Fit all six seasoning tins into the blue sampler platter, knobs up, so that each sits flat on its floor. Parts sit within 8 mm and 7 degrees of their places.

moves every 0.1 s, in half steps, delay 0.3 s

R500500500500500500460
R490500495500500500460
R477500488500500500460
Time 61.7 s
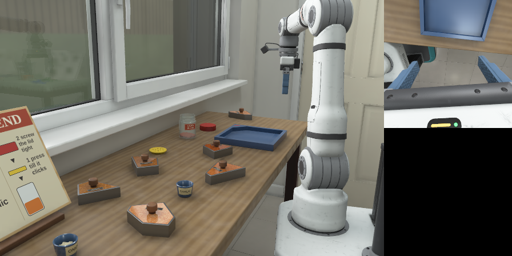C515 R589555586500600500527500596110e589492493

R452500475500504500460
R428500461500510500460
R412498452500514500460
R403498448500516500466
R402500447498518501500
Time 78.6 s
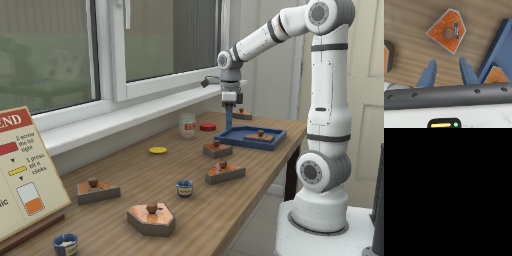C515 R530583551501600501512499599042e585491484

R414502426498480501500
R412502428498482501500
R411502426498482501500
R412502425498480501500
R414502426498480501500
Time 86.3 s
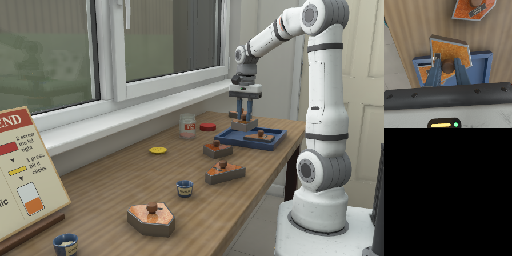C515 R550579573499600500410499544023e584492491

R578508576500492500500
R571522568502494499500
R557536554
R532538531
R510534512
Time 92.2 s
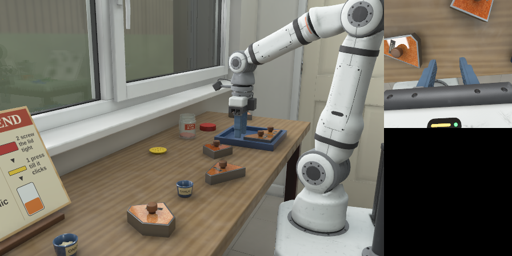C515 R538583526500600501550499586042e602493467

R464512439498534501500
R476512463498514501500
R487508482498504501500
hold
hold
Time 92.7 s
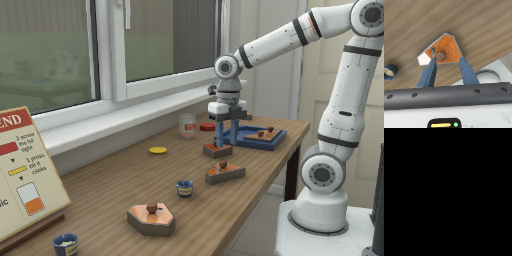C515 R525584504500600501585499552042e606493472

hold
R497516500498500501500
R497532500
R497542500
R499544498
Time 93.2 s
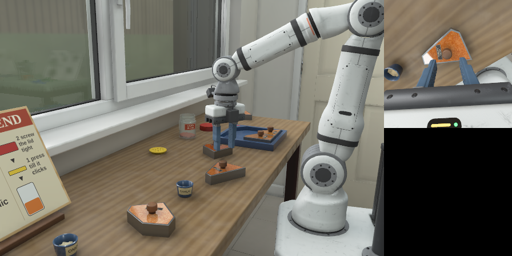C515 R523586502499600501586500551042e605492473

R499542498
R500536500
R500526500
R500516500
R500508500
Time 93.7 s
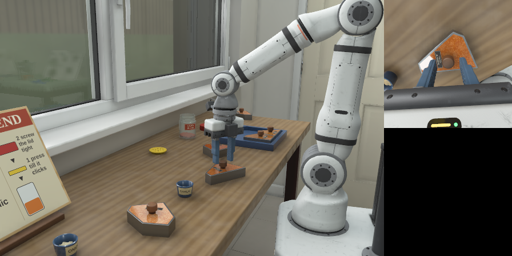C515 R523597502499600500586501551042e600492475

hold
hold
hold
R500500500500500500470
hold
hold
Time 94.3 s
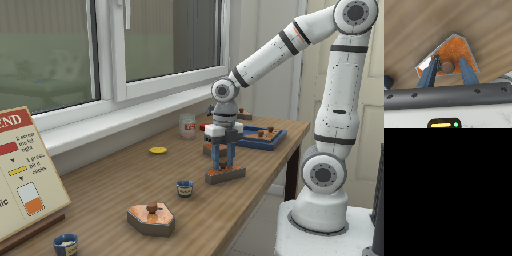C515 R523600502499600500586501551042e597491476

hold
hold
hold
R500492500
R500478500
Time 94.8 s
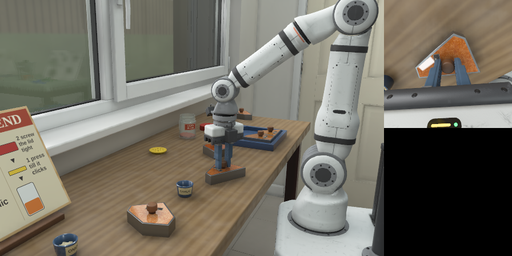C515 R523600502499600500586501551023e597491476

R502454506
R506428516
R518420537500492500500
R532432565500478500500
R541454586500462500500
R545472596502450499500
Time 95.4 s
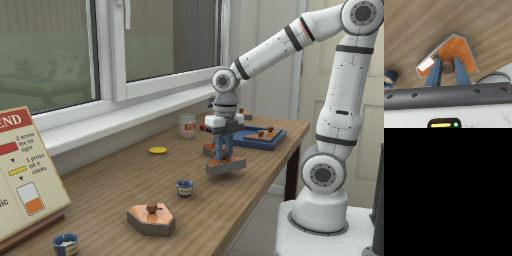C515 R523591503499600500586501551023e602492473

R547486599502444499500
R549494600502442499500
R547498602502440499500
R547500602502440499500
R547502602502440499500
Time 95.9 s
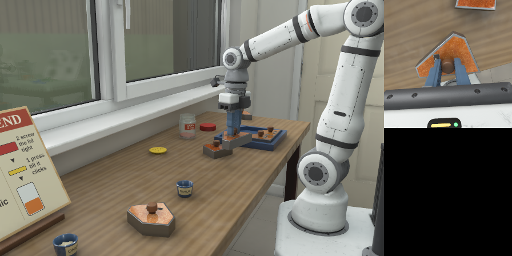C515 R534579525499600499563501578023e602492468

R549502600502440499500
R549500600502442499500
R549500600503442500500
R547502602503440500500
R548502603502440499500
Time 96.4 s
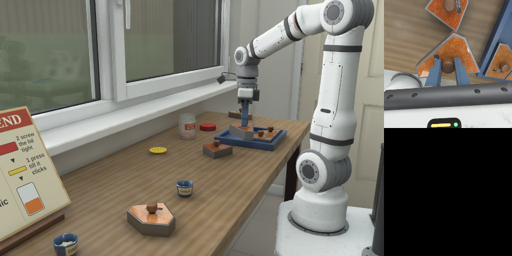C515 R547579551499600499514501599023e591491475

R548502603502440499500
R549502600502442499500
R549500600502442499500
R547502602502440499500
R547504602502442499500
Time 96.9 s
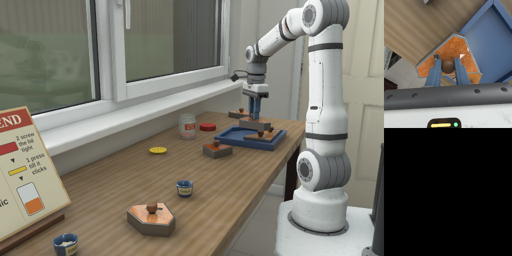C515 R559579578499600499461500592023e585492493

R547506602500444500500
R543516594501454502500
R539532580503470500500
R528540555502486499500
R512540527
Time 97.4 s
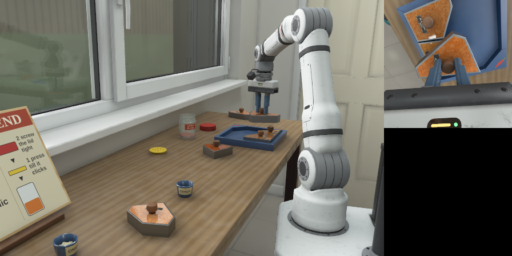C515 R572579604500600500420500559023e584498515

R502528506
R499510498
R499502498
hold
hold
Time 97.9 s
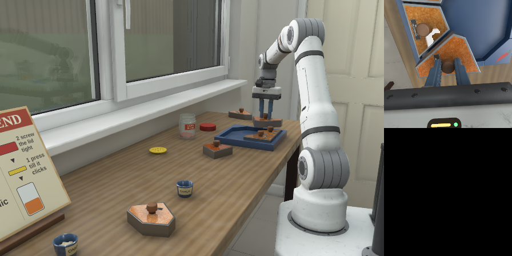C515 R578588617500600500412500548023e585504528

R500500500
R500506500
R502510499501500502500
R502510499
R500508500
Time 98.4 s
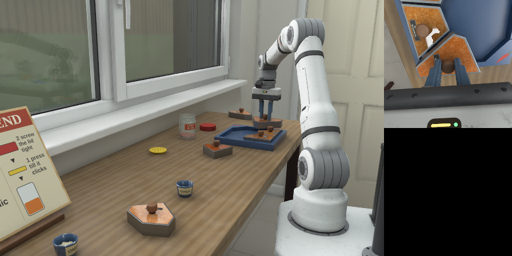C515 R578589617500600500412500548023e585504528

R498508501
R500510500
R502510499
R500510500
R500510500
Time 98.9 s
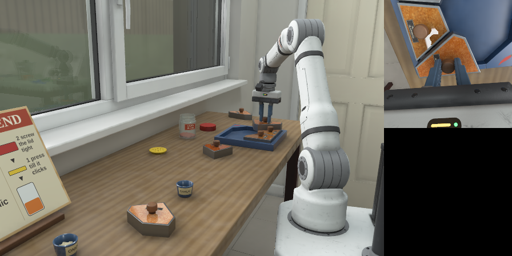C515 R578592617500600501412499548023e585504528

R502508499
R504508499
R504508499
R503508500
R503508500
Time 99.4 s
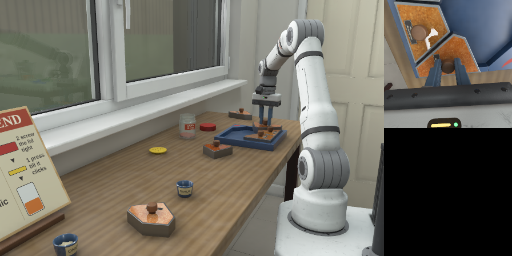C515 R578595617500600501412499548023e585505529

R503510500
R503506500
R502502499
hold
hold
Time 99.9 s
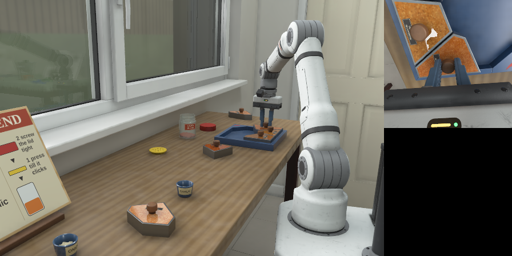C515 R579598617500600501412499548023e586505530

R500502500500500500519
hold
hold
hold
hold
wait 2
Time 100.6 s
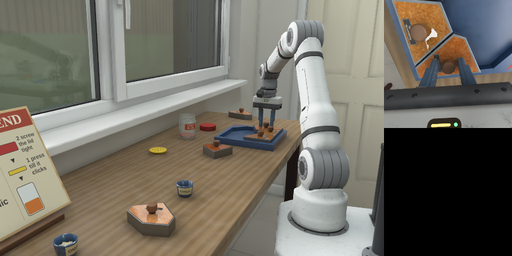C515 R579598617500600501412499548041e586505530

hold
R500484500
R499466496
R489446478
R475436458
R463444432500504500500
R455464413500506500500
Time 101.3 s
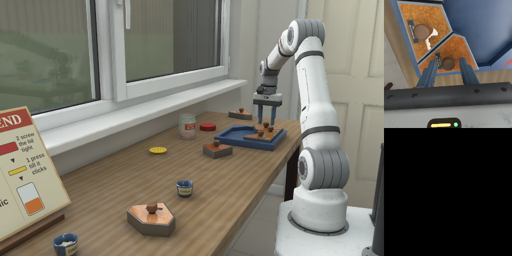C515 R579593616500600501412499548042e586504528

R448480405500506500500
R446490402497508500500
R446496402497508500500
R447498401500508500500
R447498401500508500500
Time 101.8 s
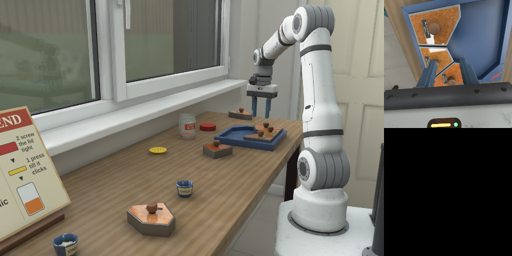C515 R568583595500600501414499551042e584496510

R447500401498508501500
R447500403498508501500
R447500403498508501500
R446500402498508501500
R446500402498508501500
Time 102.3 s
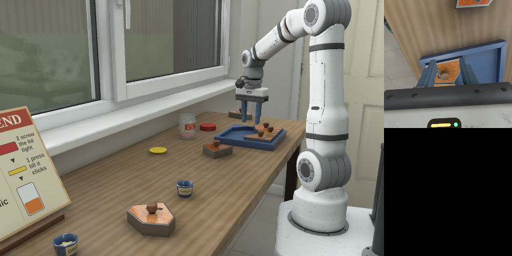C515 R555582571500600501418500557042e585492489

R447500401498508501500
R447500401497508500500
R446500402497508500500
R444498403498508501500
R446498402498508501500
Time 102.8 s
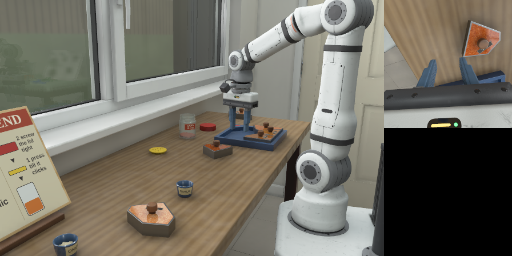C515 R539582543500600501423499563042e592491475

R446498402498508501500
R444500400498508501500
R444500400498508501500
R443500402498508501500
R444500403498508501500
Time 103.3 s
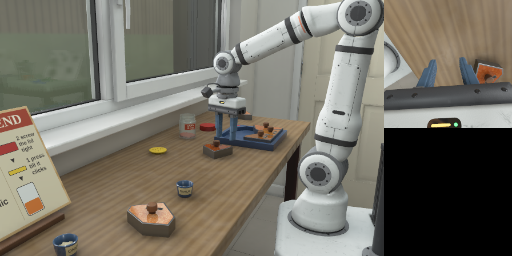C515 R525582516500600501428499569042e600492472

R443500402497508500500
R443500402497508500500
R441500400498508501500
R443498399498508501500
R444498400498508501500
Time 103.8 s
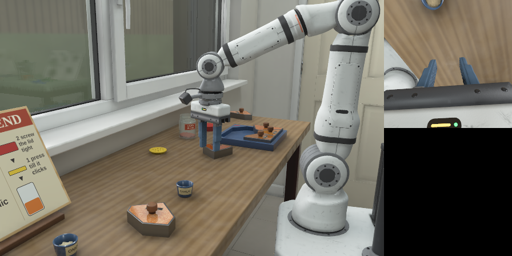C515 R510582490500600501433500574042e598491477

R443500402498508501500
R441502400498508501500
R441502400497508500500
R441502400497508500500
R444502400498508501500
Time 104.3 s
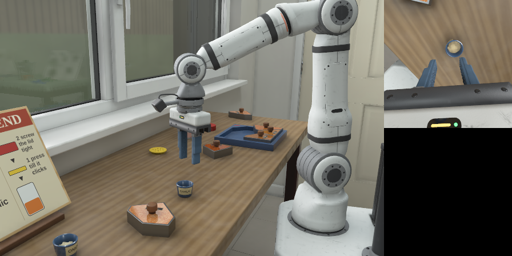C515 R498582467500600501438499579042e584491478

R446506402498506501500
R451510411498506501500
R460514434
R476512460
R487508482
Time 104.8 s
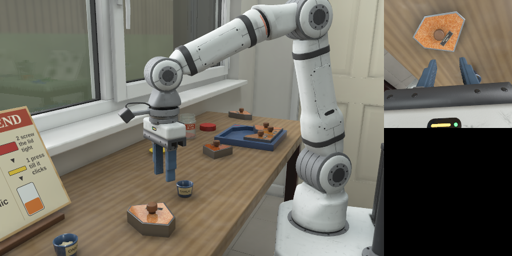C515 R482583438500600500444500583042e566494470

hold
hold
hold
R498514501
R497530503
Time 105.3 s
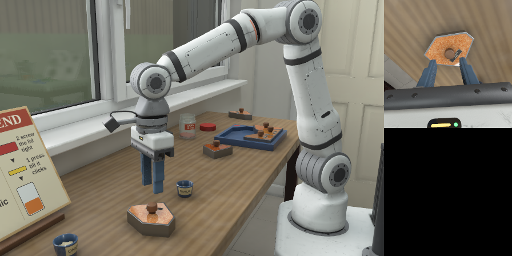C515 R478585430499600500445500584042e559497465

R495542504
R495544504
R498542501
R500538500
R500526500
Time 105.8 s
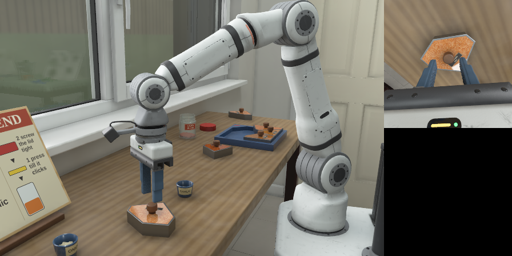C515 R477592431499600500445500584042e557497465

R500518500
hold
R500502500
hold
hold
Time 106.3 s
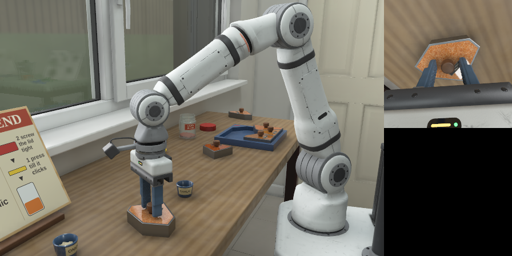C515 R477600431499600500445500584042e554499463

R500500500500500500470
hold
hold
hold
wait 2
R500490500
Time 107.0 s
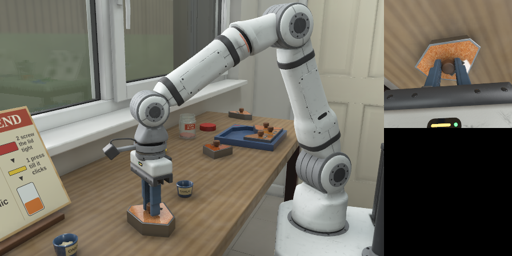C515 R477600431499600500445500584023e553499463

R502476499
R502448499500502500500
R499418498500504500500
R488404495500518500500
R471408488500538500500
R460434484500542500500
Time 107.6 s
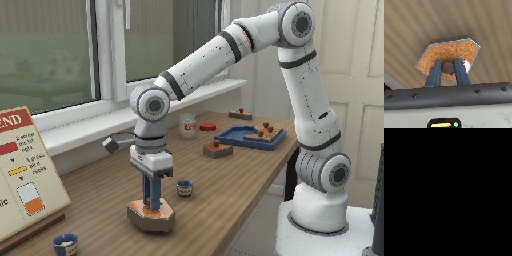C515 R477595431499600500446500584023e555498464

R461468486500530500500
R472492489500516500500
R488500495
R496500498
hold
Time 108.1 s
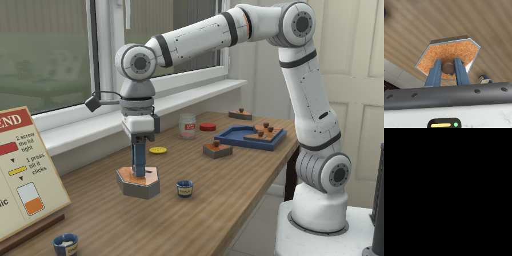C515 R470576428500600500469500595023e554499463

hold
B499500498
B498500493
B495500484
B492500473
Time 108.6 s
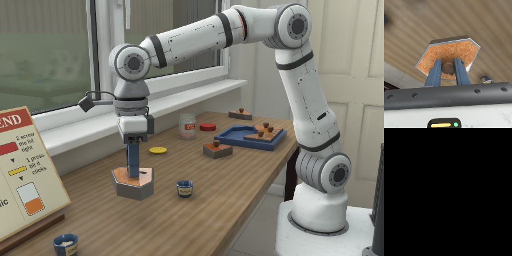C515 R468576427500600500471500596023e552499463

R501498502 B489500462
B487500451
R500498503 B484500440
R501498501 B481500430
B479499421
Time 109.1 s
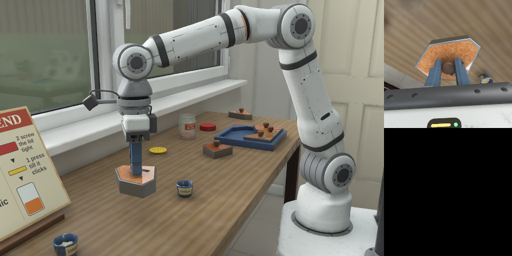C515 R469576432499600500475500597023e555499464

B478499410
R500498503 B476500399
R500500503500502500500 B474500388
B472500380
R500498500 B472500374
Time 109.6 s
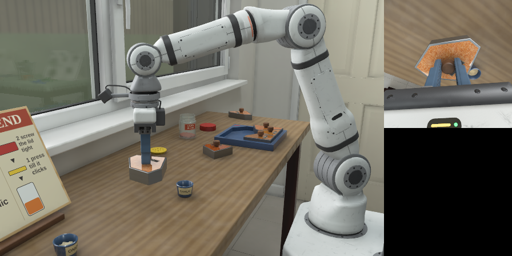C515 R473576449499600500490500600023e563499467

B471500366
B471500360
R500500500 B471500355
B471500354
B470502352
